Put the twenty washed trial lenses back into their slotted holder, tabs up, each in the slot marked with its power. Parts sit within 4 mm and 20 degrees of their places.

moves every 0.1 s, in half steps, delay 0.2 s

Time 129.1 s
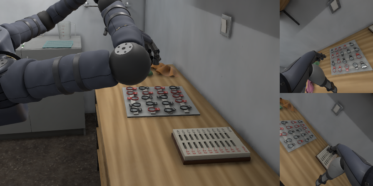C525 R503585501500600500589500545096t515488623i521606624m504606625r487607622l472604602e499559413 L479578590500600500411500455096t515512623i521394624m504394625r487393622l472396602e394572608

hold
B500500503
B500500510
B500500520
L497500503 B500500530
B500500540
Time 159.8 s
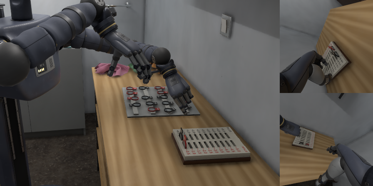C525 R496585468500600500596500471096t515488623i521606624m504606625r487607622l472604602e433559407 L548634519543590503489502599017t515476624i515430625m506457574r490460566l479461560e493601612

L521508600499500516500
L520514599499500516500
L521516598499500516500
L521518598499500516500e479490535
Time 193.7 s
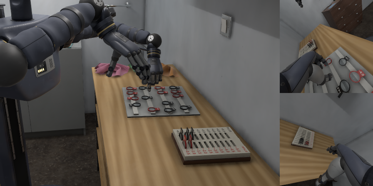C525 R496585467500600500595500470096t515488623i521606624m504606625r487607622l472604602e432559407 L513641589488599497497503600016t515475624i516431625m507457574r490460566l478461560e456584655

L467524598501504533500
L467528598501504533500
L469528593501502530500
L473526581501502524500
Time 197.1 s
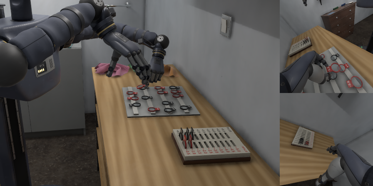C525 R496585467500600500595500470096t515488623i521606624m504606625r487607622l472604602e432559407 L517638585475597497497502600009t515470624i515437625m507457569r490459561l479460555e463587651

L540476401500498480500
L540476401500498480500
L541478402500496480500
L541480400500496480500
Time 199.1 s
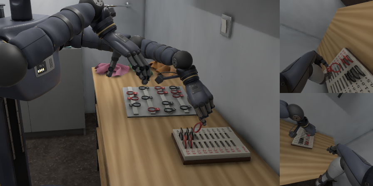C525 R496585467500600500595500470096t515488623i521606624m504606625r487607622l472604602e432559407 L561634485540592502488502599009t515470624i515437625m507456565r490458558l478459553e501592576

L501516501t501495499i500505499l501500500
Lt501496500i501504499m499500501r500501501l501501501
L500500500m499500502
Lr500501501
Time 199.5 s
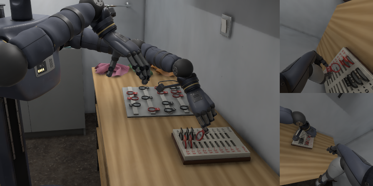C525 R496585467500600500595500470096t515488623i521606624m504606625r487607622l472604602e432559407 L562638484541591502488503599009t516470624i515437625m506456565r490458559l479459553e501594574

Li500504499m500500502r500500501l500500501
hold
hold
L501520501
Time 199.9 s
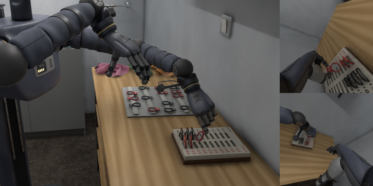C525 R496585467500600500595500470096t515488623i521606624m504606625r487607622l472604602e432559407 L562638484541591502488503599009t516470625i515437625m506456567r490458560l478460554e501594574

L503538500501500499500
L500534500
L497518500
L494506500
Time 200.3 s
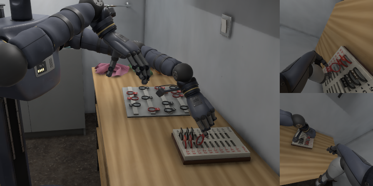C525 R496585467500600500595500470096t515488623i521606624m504606625r487607622l472604602e432559407 L563644484541591503488502599009t516470625i515437625m506456567r490458560l478460554e500596574

L492502500
L487498499
L484498499
L482498499
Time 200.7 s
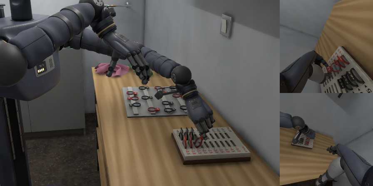C525 R496585467500600500595500470096t515488623i521606624m504606625r487607622l472604602e432559407 L561644484541591503488502599009t516470625i515437625m506456567r490458560l478460554e500597574

L480500497t500497499i500503499
L480506497t500499500i500501500
L483510497t500501500i500499500
Lt500502500i500498500
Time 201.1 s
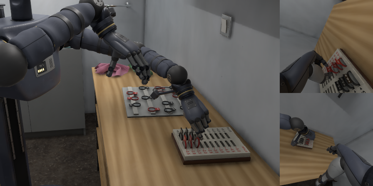C525 R496585467500600500595500470096t515488623i521606624m504606625r487607622l472604602e432559407 L556645483541591503489502599010t516471625i515436626m506456567r490458560l478460554e500597576

L497502500t500503500i500497500
Lt500505500i500496500
Lt500503500m500500502r500500502l500500502
Lm500501504r500502503l501501503
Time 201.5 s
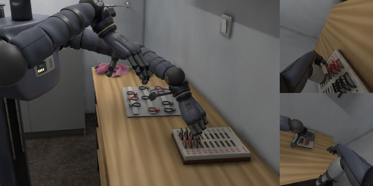C525 R496585467500600500595500470096t515488623i521606624m504606625r487607622l472604602e432559407 L556645483541591503488502599015t516474625i515433626m506456568r490458560l478460554e500598577

L500498500r500502503l500501504
Lm500501503r500501503
Lm500500502l500500502
L500492503m500500502r500500502
L500478508499500501500m500499502
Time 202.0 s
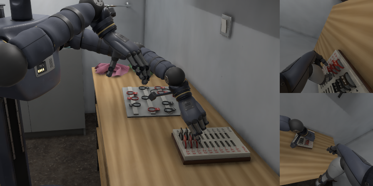C525 R496585467500600500595500470096t515488623i521606624m504606625r487607622l472604602e432559407 L556645483541591503488502599016t516475625i515431626m506457572r490460564l478461559e500598577

L501462527499500504500
L503454559499500507500
L503458588499500510500e501478578
L506472602499500513500e494482588
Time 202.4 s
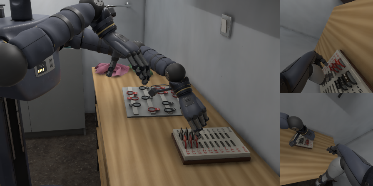C525 R496585467500600500595500470096t515488623i521606624m504606625r487607622l472604602e432559407 L556638489539592502488502599017t516475625i515431626m506456574r490460566l479461559e501595583

L506486605499500513500
L506494605499500513500
L506498605500500514500
L504502606500500514500
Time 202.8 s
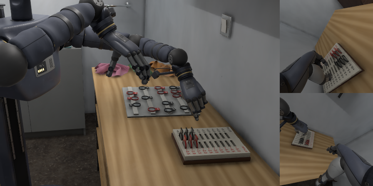C525 R496585467500600500595500470096t515488623i521606624m504606625r487607622l472604602e432559407 L557634511531595501488503599017t516475625i515431626m506456574r490460566l479461559e499593601

L504504606499500513500
L504510606499498513500e473498564
L506510605499498513500
L506512605499500513500
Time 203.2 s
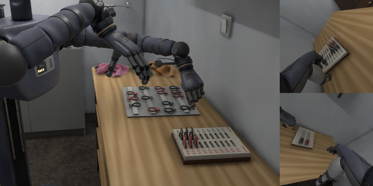C525 R496585467500600500595500470096t515488623i521606624m504606625r487607622l472604602e432559407 L557635534522598500487503599017t516475625i515431626m506456574r490460566l479461559e493594616

L507514603499500513500
L507516603499500513500
L504518603499500513500
L504518603500500511500e483496528
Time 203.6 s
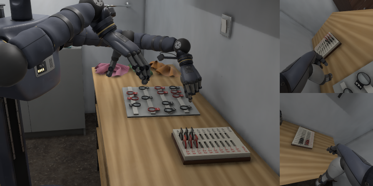C525 R496585467500600500595500470096t515488623i521606624m504606625r487607622l472604602e432559407 L558638554514599499487503599017t516475625i515431626m506456574r490460566l479461559e487594626

L504520603500500511500e486494523
L507520603499500513500
L506524602499500513500
L506528602500500511500
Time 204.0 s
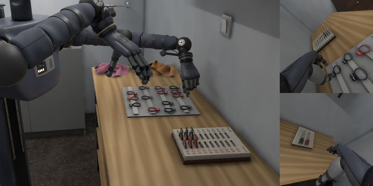C525 R496585467500600500595500470096t515488623i521606624m504606625r487607622l472604602e432559407 L558642576505600498487503599017t516475625i515431626m506456574r490460566l479461559e483594631

L504528595500500511500
L504526575500500511500
L501522552
L500516531501500504500
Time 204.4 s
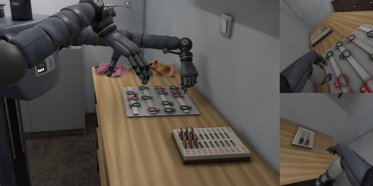C525 R496585467500600500595500470096t515488623i521606624m504606625r487607622l472604602e432559407 L559648599495600496486503599017t516475625i515431626m506456574r490460566l479461559e484596629

L500512517
hold
hold
hold
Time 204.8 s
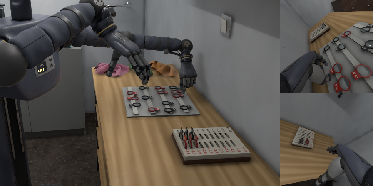C525 R496585467500600500595500470096t515488623i521606624m504606625r487607622l472604602e432559407 L559651603493600496486503599017t516475625i515431626m506456574r490460566l479461559e485596628

hold
hold
L501518501500498500500
L501534501500498503500
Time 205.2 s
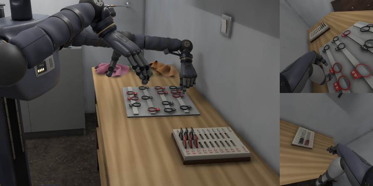C525 R496585467500600500595500470096t515488623i521606624m504606625r487607622l472604602e432559407 L559651603493600497486502599017t516475625i515431626m506456574r490460566l479461559e485596628

L500534500
L500520500t500495500i500505500
L499508499500500497500t500494500
L499500499i500506500
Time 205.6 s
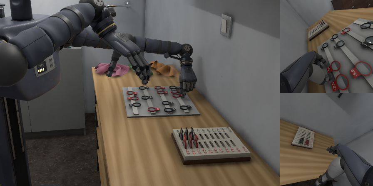C525 R496585467500600500595500470096t515488623i521606624m504606625r487607622l472604602e432559407 L560657603492600496486502599013t516473625i515433626m506456574r490460566l479461559e487599625

L500498500500500497500t499496499i500504499
Lt500493498i501508498m500500497r500499498l500500498
Lr500500497
Lt501493498m500500497l501500497
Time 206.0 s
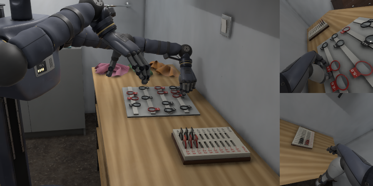C525 R496585467500600500595500470096t515488623i521606624m504606625r487607622l472604602e432559407 L560657603494600496486503599008t515470624i515437625m506456573r490460564l478461558e486599626

L497492497t501493498m500500497r500500497
L499482490501500499500m500500497r500500497l501499498
L501474473501500493500i501507498m500500497r500500497l500500498e490486521
L501468451501500490500
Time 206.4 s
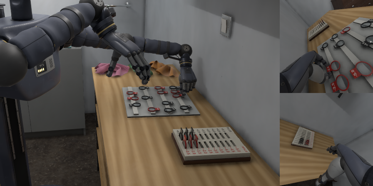C525 R496585467500600500595500470096t515488623i521606624m504606625r487607622l472604602e432559407 L560655602495600497486502599008t515469624i515437625m507456569r491460561l479460555e485598627

L500464426501500484500m500500497r500499498l500500498
L503464407501500479500
L503470398503500477500
L503474393503500477500m500500498r499499499l500499499
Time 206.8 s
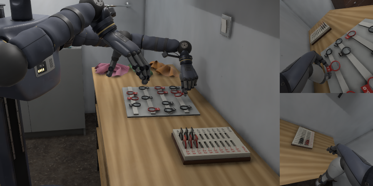C525 R496585467500600500595500470096t515488623i521606624m504606625r487607622l472604602e432559407 L560648588506600499486502599008t515470624i515437625m507456566r491459559l479460553e482596632

L503476393503500477500e510494490
L503480393501500476500e516490484
L504482394501500476500e518498476
L504484394503500477500e523504466
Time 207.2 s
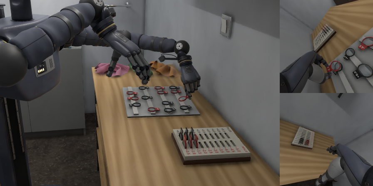C525 R496585467500600500595500470096t515488623i521606624m504606625r487607622l472604602e432559407 L562643562525597501486502599008t515470624i515437625m507456564r490459558l478459553e484595630

L503484393503502477500e525502460
L503486393503502475500
L503488393503500475500
L503490393503500477500
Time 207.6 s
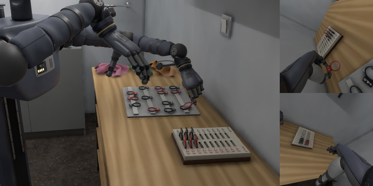C525 R496585467500600500595500470096t515488623i521606624m504606625r487607622l472604602e432559407 L564640539541591503488502599008t515470624i515437625m507456564r490459558l478459553e490595622

L504490394503500477500
L504492394501500476500
L503494393503500475500
L503494393503500475500e523506415
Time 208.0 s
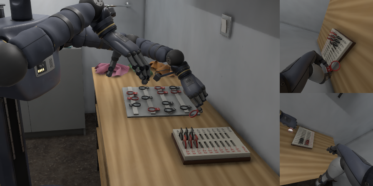C525 R496585467500600500595500470096t515488623i521606624m504606625r487607622l472604602e432559407 L565637516556583505488502599008t515470624i515437625m507456564r490459558l478459553e496597607

L506496393504502476500
L506500395503502477500
L501506411503500480500
L503508432501500484500
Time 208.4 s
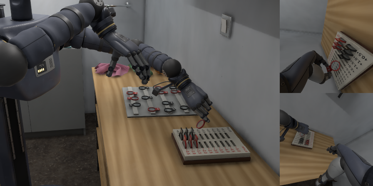C525 R496585467500600500595500470096t515488623i521606624m504606625r487607622l472604602e432559407 L567637496568573507489501599008t515470624i515437625m507456564r490459558l478459553e500599588

L503508458500500489500
L500508477500500492500
L500506492
hold
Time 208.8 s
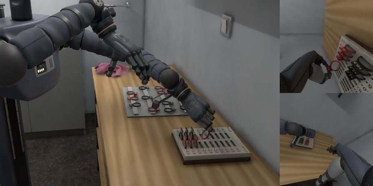C525 R496585467500600500595500470096t515488623i521606624m504606625r487607622l472604602e432559407 L567638485574567507489502599008t515470624i515437625m507456564r490459558l478459553e499602578

hold
hold
hold
L499520499
L499538499499502501500
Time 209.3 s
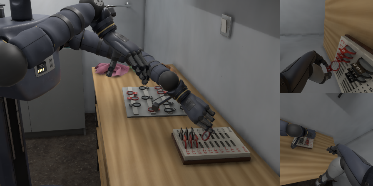C525 R496585467500600500595500470096t515488623i521606624m504606625r487607622l472604602e432559407 L568638485574566507489502599008t515470624i515437625m507456564r490459558l478459553e499602578

L497534500
L497518500500500500500
L494506500
L490500499
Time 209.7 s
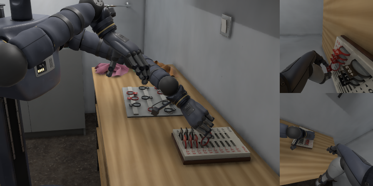C525 R496585467500600500595500470096t515488623i521606624m504606625r487607622l472604602e432559407 L567645484574567507489502599008t515470624i515437625m507456564r490459558l478459553e498606578

L487496499
L483496500
L482498499
L480500497t501495499i500505499r500499499
